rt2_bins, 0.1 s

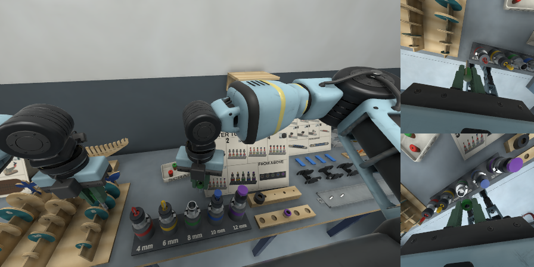R 332 -57 260, 0 0 -100, -32 -95 0, 23. L 330 212 274, 1 1 -100, -2 -100 -1, 15. Base. Head -10 35. Camera 103 -15 605, 80 -15 -58, -18 -98 0

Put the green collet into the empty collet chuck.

0 128 135 114 128 128 128 255 128 128 128 128 128 128 255 128 128 128 128 128
